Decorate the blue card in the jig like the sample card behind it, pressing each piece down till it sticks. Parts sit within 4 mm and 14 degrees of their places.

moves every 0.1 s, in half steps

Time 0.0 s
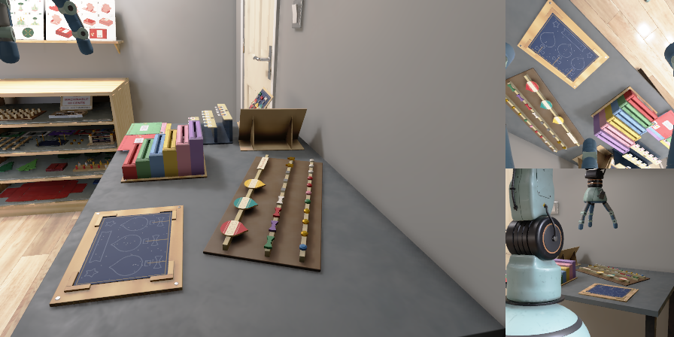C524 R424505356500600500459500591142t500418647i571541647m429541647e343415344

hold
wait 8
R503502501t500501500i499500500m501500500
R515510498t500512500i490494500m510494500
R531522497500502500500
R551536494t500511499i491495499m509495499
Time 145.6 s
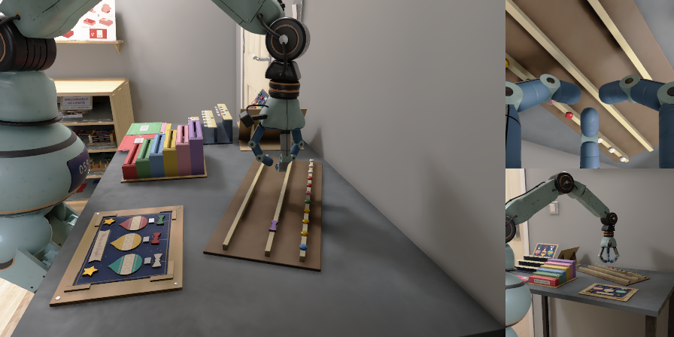C524 R512565402497600499487500599020t500482633i515509633m485509633e443459425

R572510573502484496500
R568508571502484496500
R561508563501486497500
R553508554501488497500
R540506541501490497500
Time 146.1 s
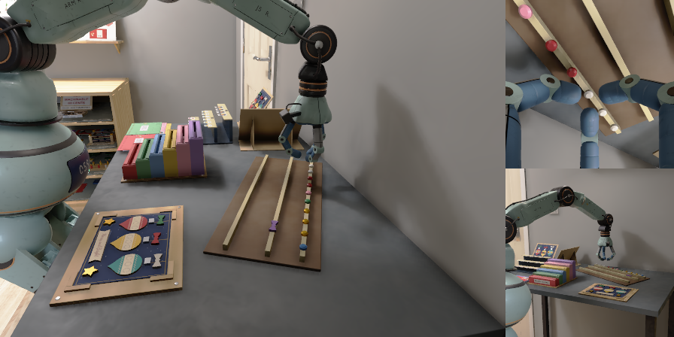C524 R531567422499600500472500596020t500482633i515509633m485509633e452474432

R526502526501494497500
R513500513
hold
hold
hold
R499522498
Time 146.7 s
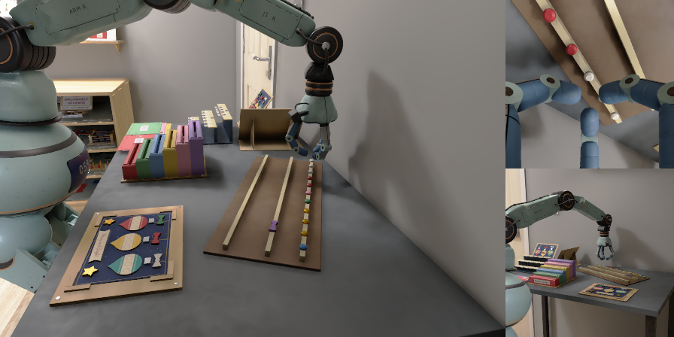C524 R535568425500600500469500595020t500482633i515509633m485509633e453478434

R502542499
R502542499
R500532500
R500522500
R500514500
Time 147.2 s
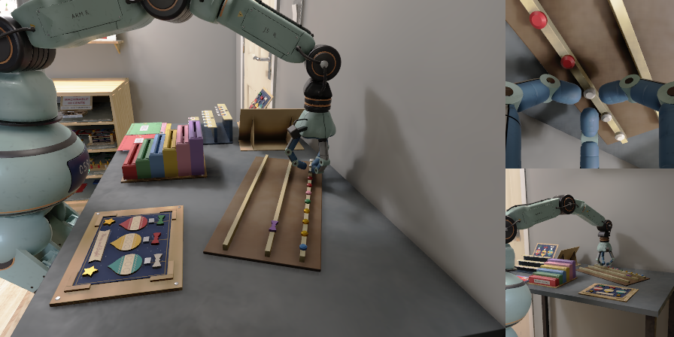C524 R535576425500600500469500595020t500482633i515509633m485509633e455483434

R500512500
R500510500
hold
hold
hold
Rt500505500i496497500m504498500
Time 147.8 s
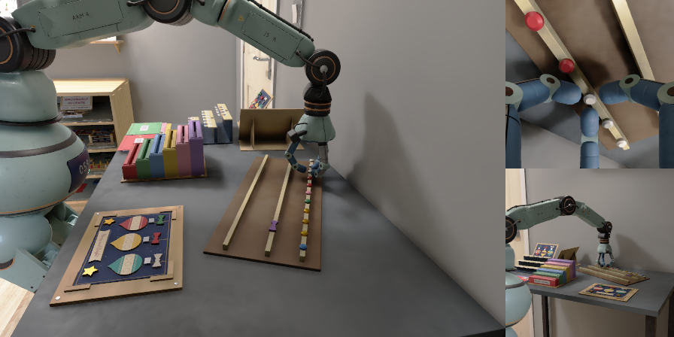C524 R535579425500600500469500595020t500482633i515509633m485509633e455484434

hold
Ri496497500m504498500
Rt500504500i495498500m504498500
Rt500504500i495498500m504498500
Rt500504500i495498500m504497500
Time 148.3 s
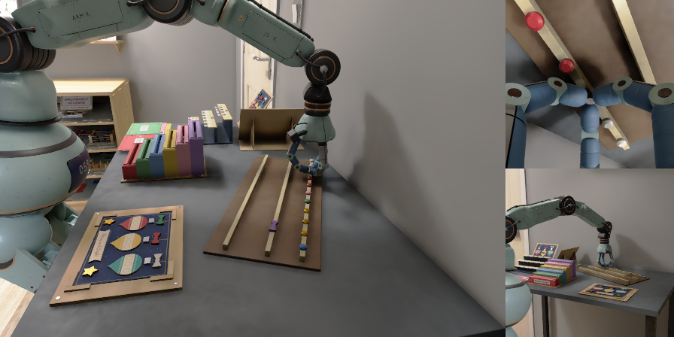C524 R535578425500600500469500595008t500488633i511506633m489506633e455484434

Rt500501499i498499498m501499499
Rt500502497i495497495m504497496
R500504500t500503497m505497496
hold
hold
R500496500i494497496m506497496
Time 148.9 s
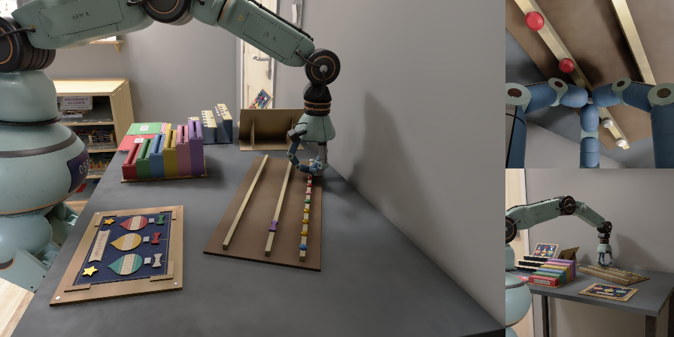C524 R535578425500600500469500595006t500489632i510505633m490505632e455484434

R500490500t500504497i493496495
R500482500i494497496
R496474498t500504497
R485464491
R471456483i495496496
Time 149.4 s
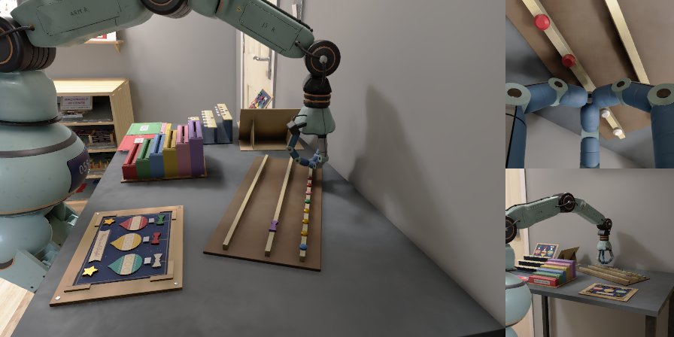C524 R534573424500600500469500595006t500489632i509506632m490506633e453479434

R450452472500502500500
R433456461
R419466454501502502500
R415480451499504503500t500505497i494496496m506496495
R411490447t500506496i493496495m507496494
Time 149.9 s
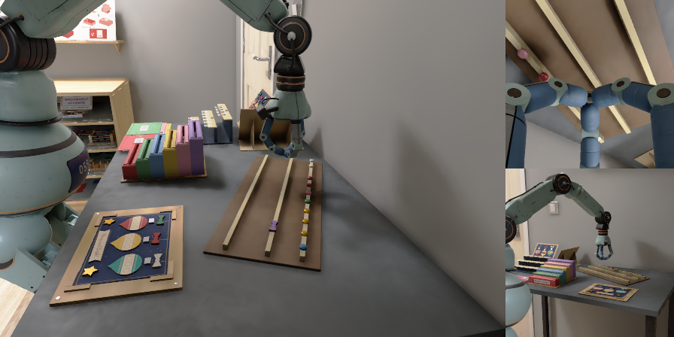C524 R515563414500600500471500596006t500489632i510505632m490506632e442457430

R409498448500502500500i492495495m507495494
R410504450500502500500
R409506448499504503500t500505496i494496495m506496495
R412506449t500505497i495496496m505497496
R411506447t500504497i495497496
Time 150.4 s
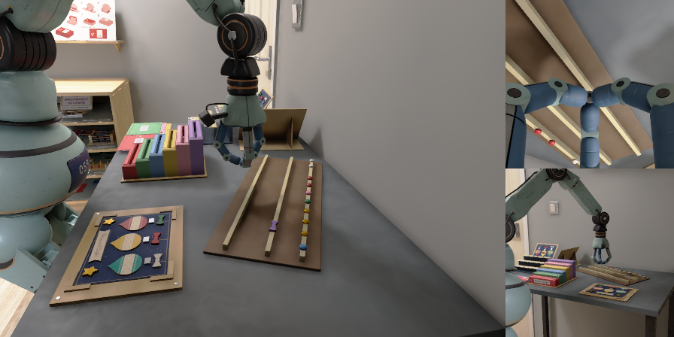C524 R490564400500600500474500597006t500489633i509505633m490506632e431443424

R409506448500502500500
R409506448500504500500t500505497m505496496
R408508447499504503500
R411510447499504503500
R412514449
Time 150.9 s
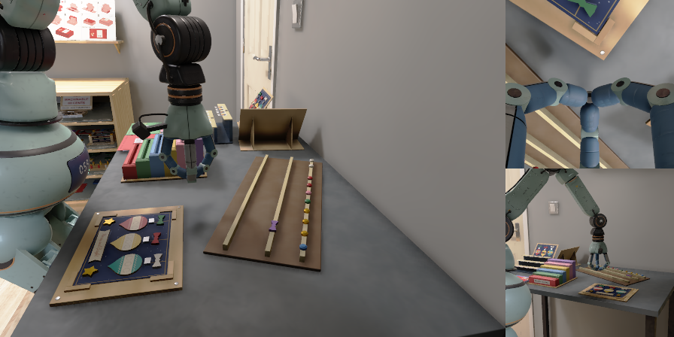C524 R465566386500600500477500597006t500489633i509505633m490505632e421436418

R413518451498502501500
R420520455
R432520462500502500500
R450516472
R467512481499502503500
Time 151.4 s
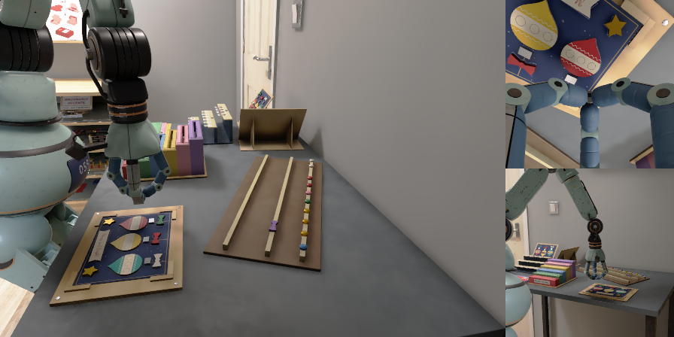C524 R446571375501600500478500598006t500489633i509505633m490505632e416435411

R485506491
R496502498
R500500500
hold
R500502500
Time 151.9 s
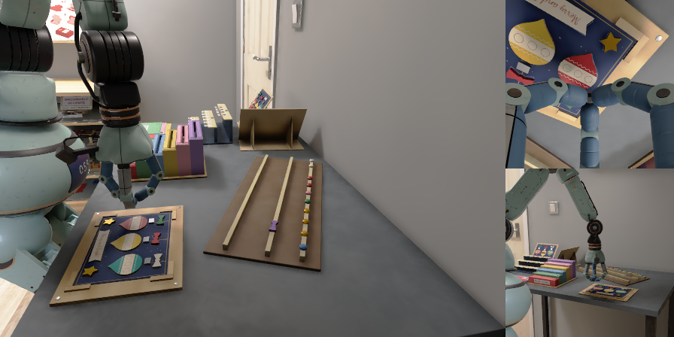C524 R443571374499600500479500598006t500489633i509505633m490505632e416435410

R501516502
R501532502
R501534502
R499528503
R498520501
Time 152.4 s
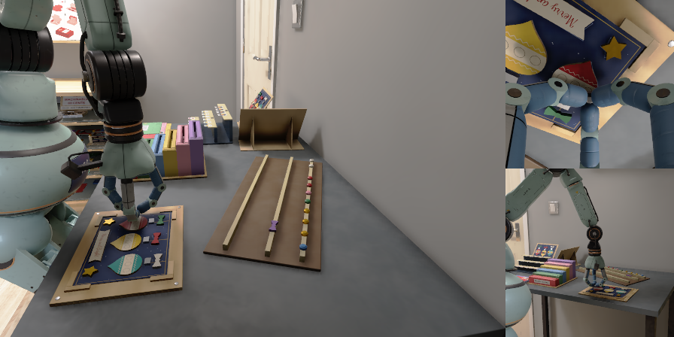C524 R443579375499600500479500598006t500489633i509505633m490505632e419439407

R500514500
R500512500
R500510500
R500508500
Rt500505496i495495496
Rt500506496i494494496m507495495
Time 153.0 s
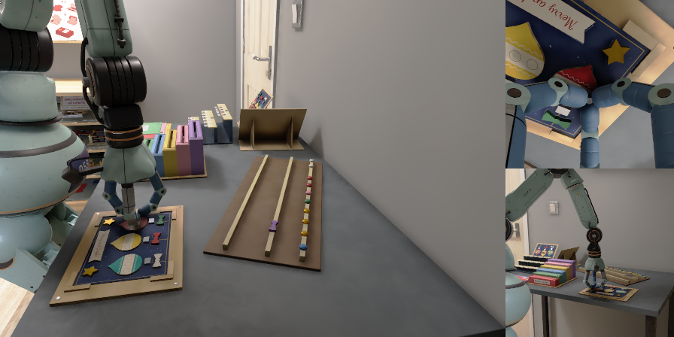C524 R444580375499600499479500598006t500489632i510506632m490506632e420441406

Ri493494496
Rt500505497i495496497m505496496
Rt500502499i498499499m502499499
R500504500t500499500i501501500m499501500
Rt500496500i503502500m497502500
Rt500494500i505503500m495503500
R500500500t500494501i506503501m494503501
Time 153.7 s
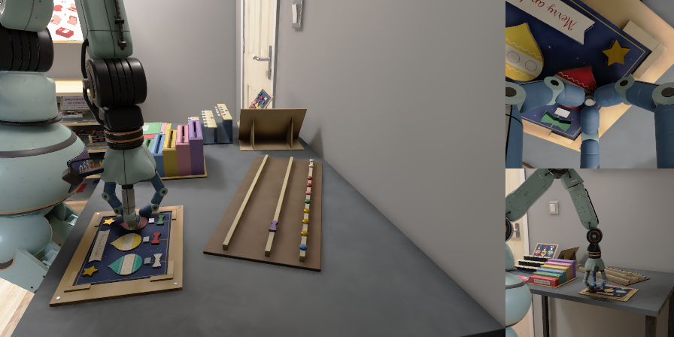C524 R444581375499600500479500598014t500485631i513507632m487508632e421441406

R500496500m496502501
R500492500i502501501
R500488500
R500480500
R503472501
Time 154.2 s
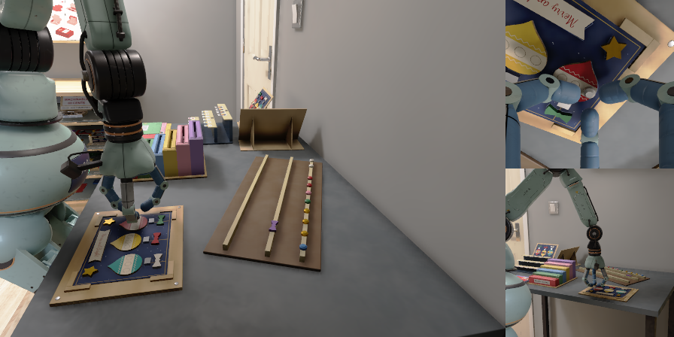C524 R444577375499600499479500598020t500482633i516509633m484509632e419439407

R515462498
R532456494500498500500
R550454490
R564458489500496500500
R579474486
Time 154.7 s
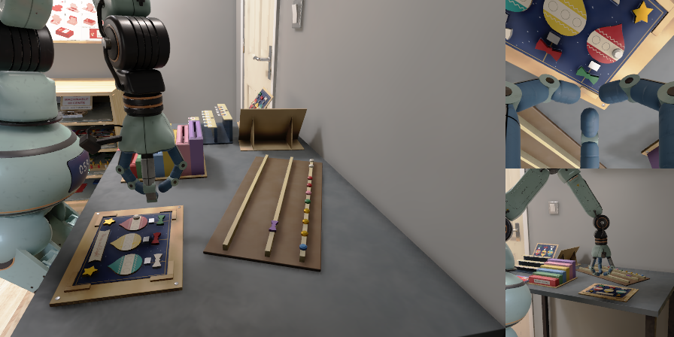C524 R456566372499600499477501597020t500482633i516509633m484509632e417436411

R589490484502496499500
R598504483
R600510482499496498500
R600512482499496498500
R600510482
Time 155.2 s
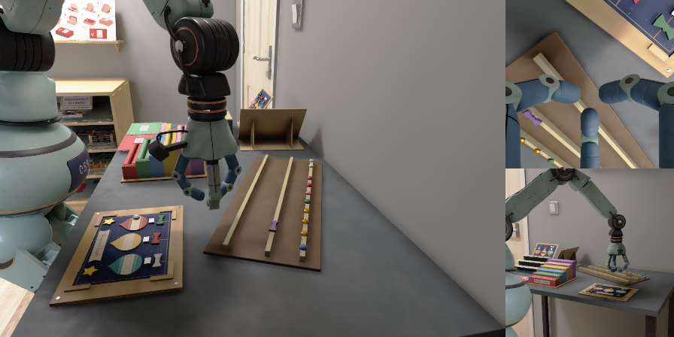C524 R480567368499600500474500597020t500482633i516509633m484509632e429447408

R602506481500496500500
R600504482499496498500
R600502482501496497500
R599500481501496497500
R589500484
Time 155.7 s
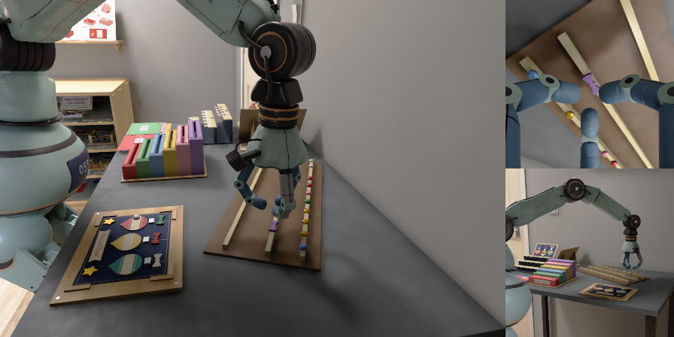C524 R509568362499600500470499596020t500482633i516509633m484509632e441467403

R579500486499498498500
R556498488
R538498493499498498500
R521498496
hold
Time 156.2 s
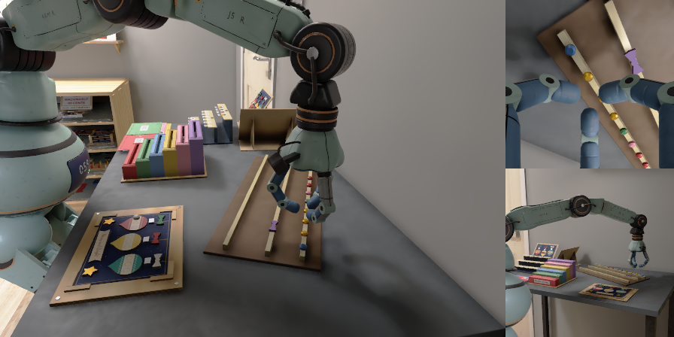C524 R521568360499600500469500595020t500482633i516509633m484509632e447486401

R502500499
hold
R500504500
R500520500
R502538499
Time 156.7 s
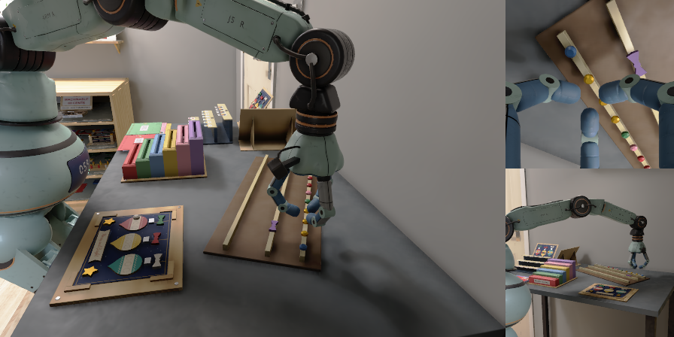C524 R521570360500600500469500595020t500482633i516509633m484509632e447486401

R502542499
R502534499
R500522500
R500514500
R500510500
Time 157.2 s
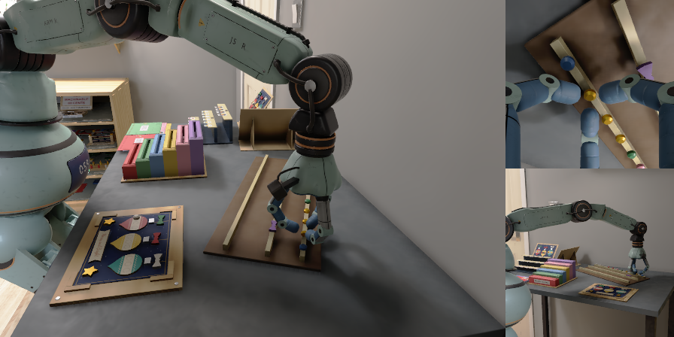C524 R521577360500600500469500595020t500482633i516509633m484509632e448491400

R500508500
R500506500
hold
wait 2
Rt500506500i495497500m504498500
hold
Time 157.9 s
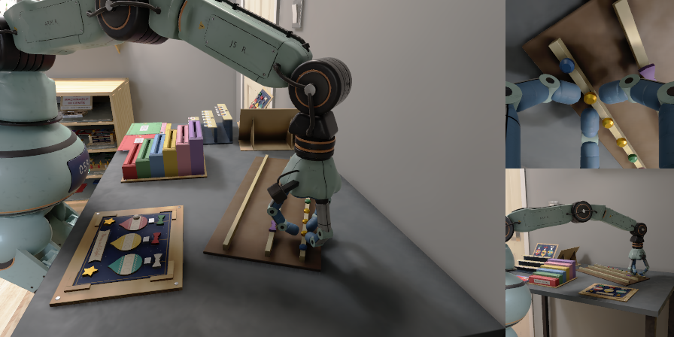C524 R521578360500600500469500595019t500483633i515509633m485509633e448492400

Rm504498500
Rt500504500i495497500m504497500
Rt500504500i495497500m504497500
Rt500504500i499500499m504497500
Rt500500499i498499498m501500499
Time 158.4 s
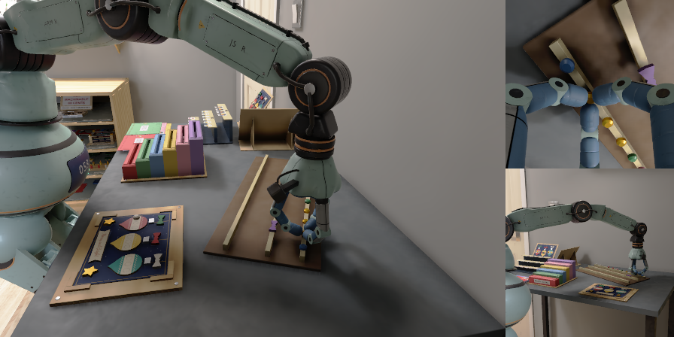C524 R521578360500600500469500595007t500489633i510506634m490506633e448492400

R500502500t500502498i495497496m504498497
Rt500503497i494496496m505497496
Ri494497497m504498497
Ri494497496m505497496
Rt500504497i493496496m506497496
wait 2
R500498500
R500492500t500505497i492496495m507496495
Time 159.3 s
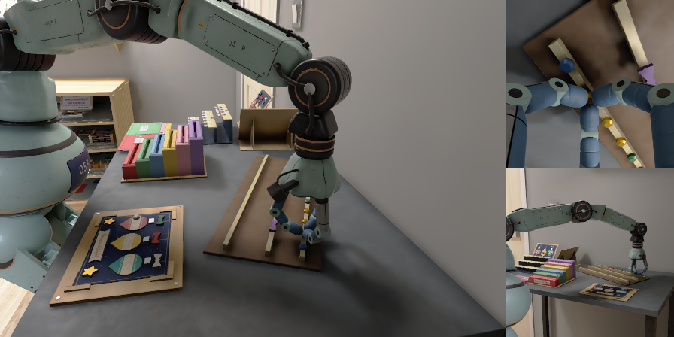C524 R521578360500600500469500595006t500489632i510505633m490505633e448492400

R500480500i493496495m506497495
R497470499t500504497i494496496m506497496
R487464501
R472460504
R452456506500502500500
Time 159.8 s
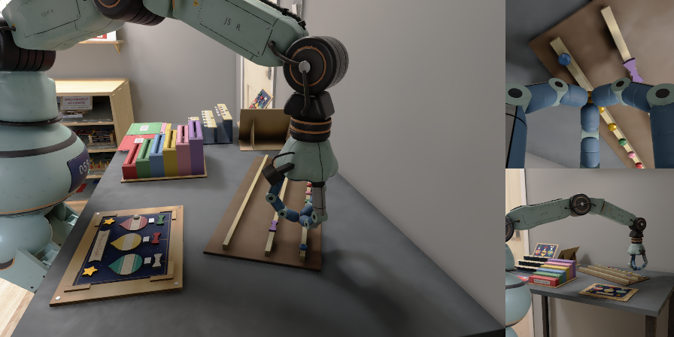C524 R518570360500600500469500595006t500489633i509505633m490506633e446482401

R433460509500504500500
R415472511500504500500
R406484512500504500500t500505497i493496495m507495495
R402496514501504502500t500506496i492495494m507495494
R402504514m508495494
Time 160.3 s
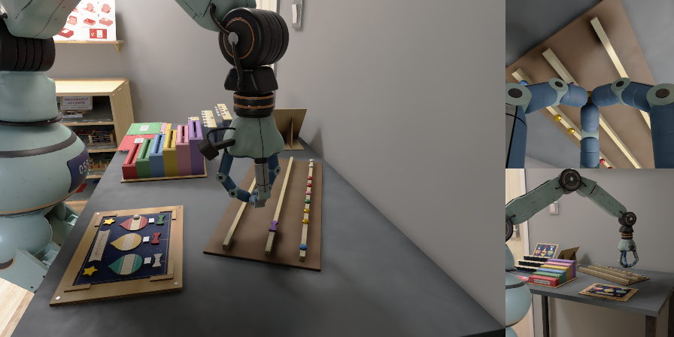C524 R495564364501600499472501596006t500489633i509505633m490506632e435456405

R400506513501504502500
R400506513499504503500
R401506512499504503500
R402508514501504502500
R402512514501504502500m507495494
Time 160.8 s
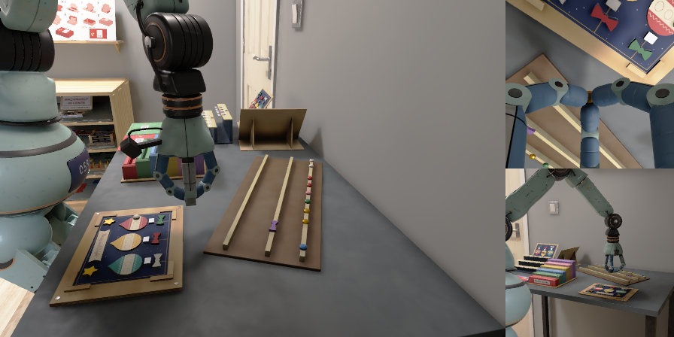C524 R471566367500600499476501597006t500489633i509505633m490506632e423442408

R404516513m508495494
R413518512501502502500t500504497i494497496m505496496
R428520510501504502500t500505497i494496496
R446518508
R464512503
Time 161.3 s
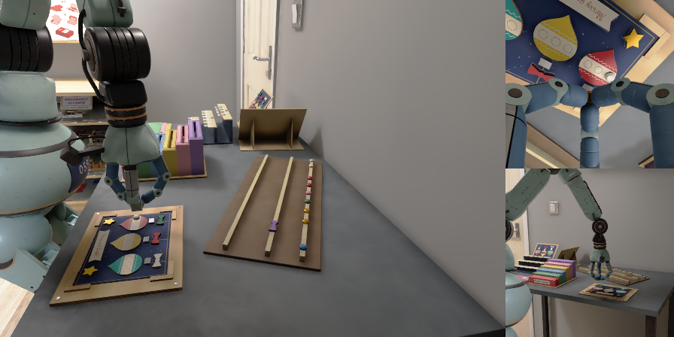C524 R448570370500600500479500598006t500489633i509505633m490506633e416436408

R482506502
hold
hold
hold
R501516502500502500500
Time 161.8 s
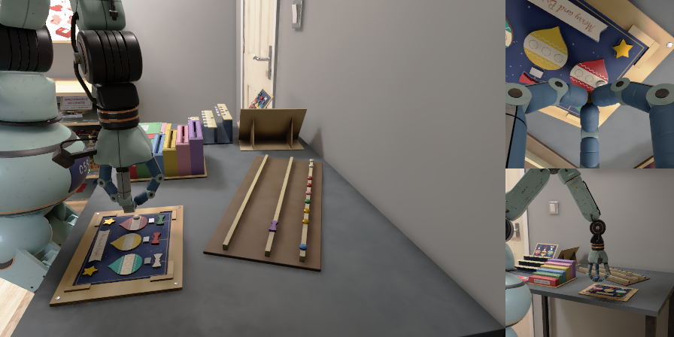C524 R444572371500600500479500598006t500489633i509505633m490506633e416436408

R501532502
R501536502500502500500
R500530500
R500520500
R500514500
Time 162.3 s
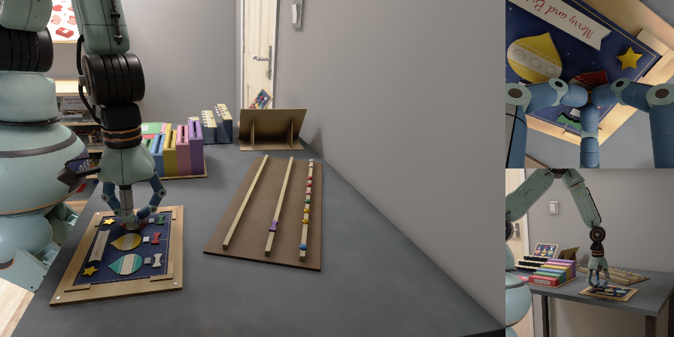C524 R445579371500600500480500598006t500489633i509505633m490506633e420441404

R501512502
R501510502
Rt500505496m506495495
Rt500506496i493495495m507495495
Ri492495495m508494494
R500508500
R500500500t500507496
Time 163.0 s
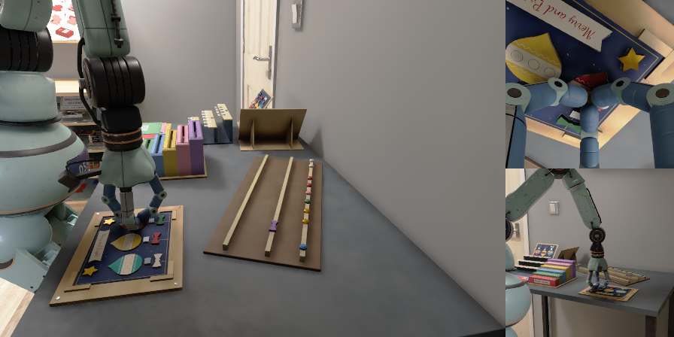C524 R445580371500600500480500598006t500489632i509505633m490505632e420441404

hold
hold
hold
R500500500
hold
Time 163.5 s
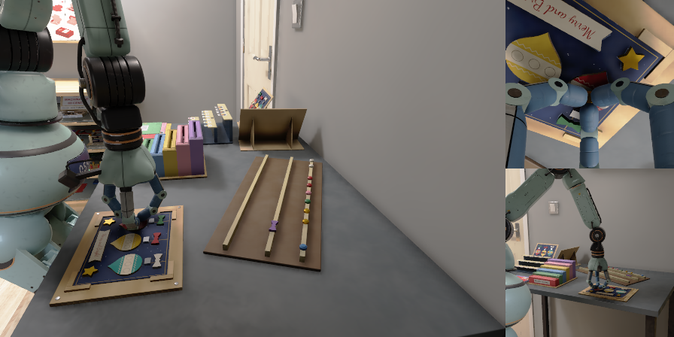C524 R445580371500600500480500598006t500489633i509505633m490505633e420441404

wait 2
Ri493495495m507495494
R500502500t500503498i497498498m504497497
R500506500t500499500i501500500m499500500
Rt500497500i502501500m498501500
R498506501t500495500i504502500m496502500
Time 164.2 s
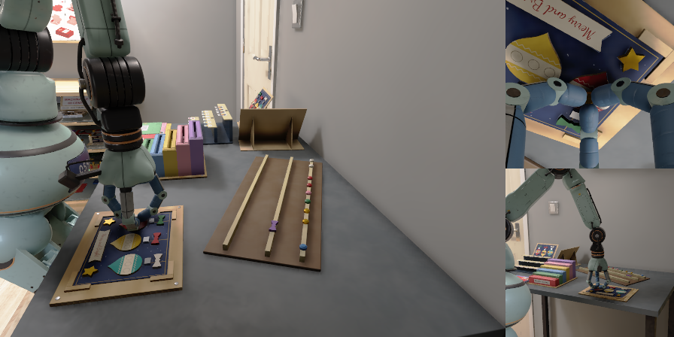C524 R445580371500600500480500598008t500487633i510505633m489505632e420441404

Rt500493500i507505500m494504500
R500502500i507505500m494504500
Rt500495501i507504501m495504501
Ri505503501m496503501
hold
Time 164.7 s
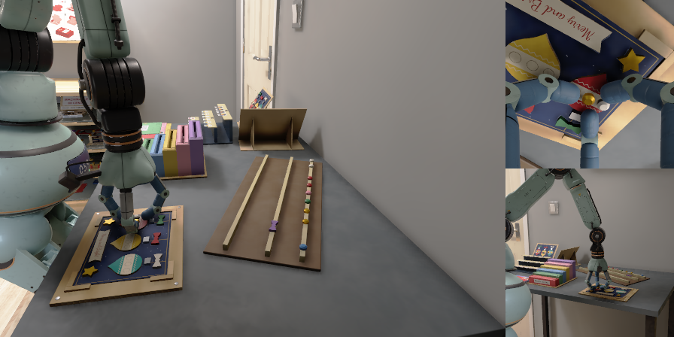C524 R444580371500600500480500598024t500481632i518510632m483510632e420442404

Rm498502501
R500500500t500502499i499499499m502499499
R500498500t500505498i494497497m506497497
R500496500t500507497i491495495m509495495
R500492500
R500484500t500497501i502501502m498501502
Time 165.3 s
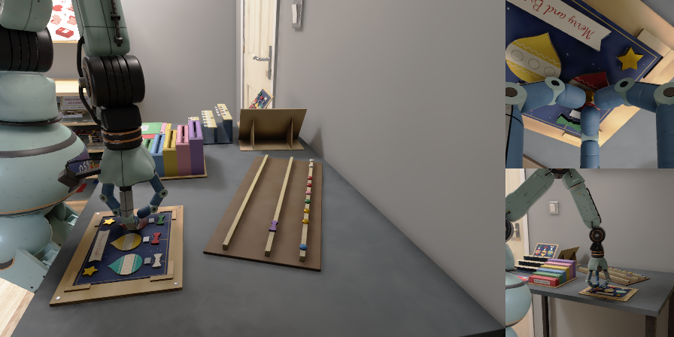C524 R444579371500600500480500598009t500487630i510506628m490506628e420441404

R500474500t500495503m495503504
R509464506
R525456517i502501502
R545448531500498500500
R565442544
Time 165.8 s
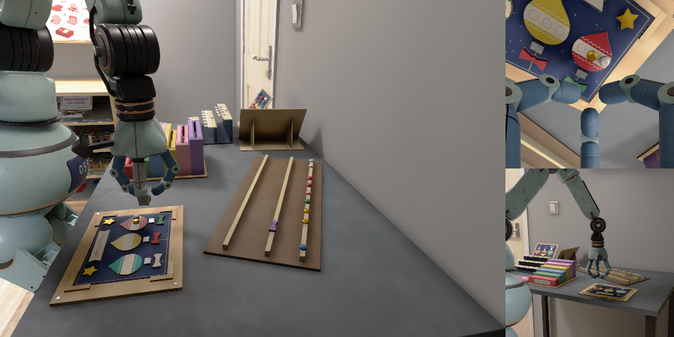C524 R451568376500600500479500598020t500482633i515509633m485509632e417435411

R576452554500498500500
R585466560500496500500
R591482563
R591496563502496499500
R591504563502496499500
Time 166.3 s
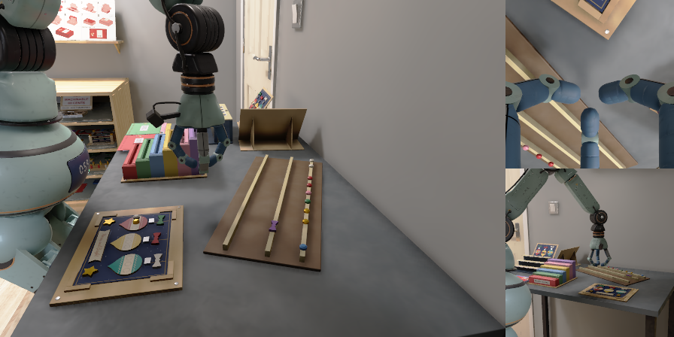C524 R475561392500600499476501597020t500482633i515509633m485509632e422436421

R590508561
R592508565500498500500
R590508564500496500500
R591510563501496497500
R590510561501496497500
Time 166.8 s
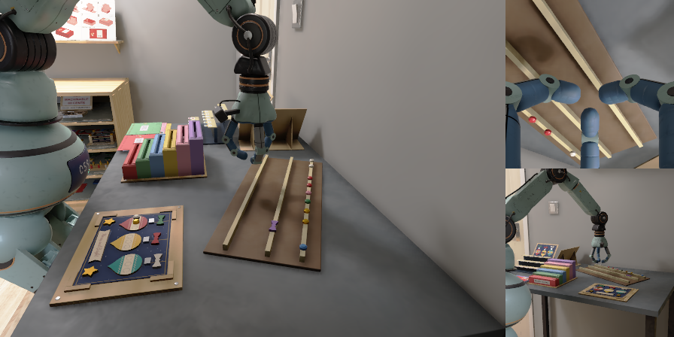C524 R500564409499600499473501596020t500482633i515509633m485509632e434446427

R589510563502496499500
R590510564502496499500
R591512563
R590510561501498497500
R583510557501496497500
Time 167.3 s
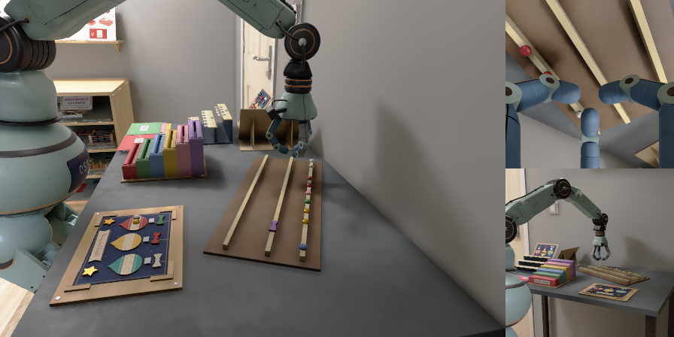C524 R525566426500600500471500596020t500482633i515509633m485509632e447464434

R572508552
R558508539500498500500
R542506530
R524502516
hold
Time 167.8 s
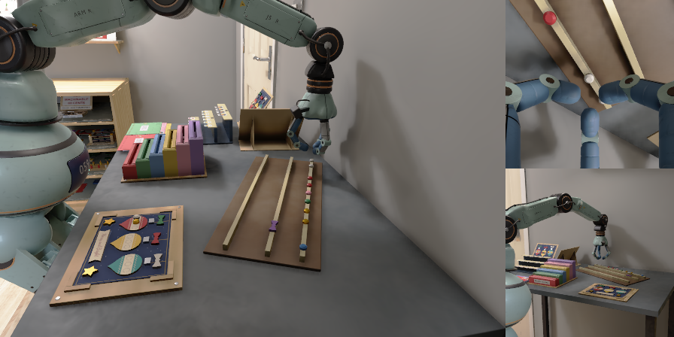C524 R537568434499600499469500595020t500482633i515509633m485509632e454481438

hold
R500500500
hold
R500514500
R500534500
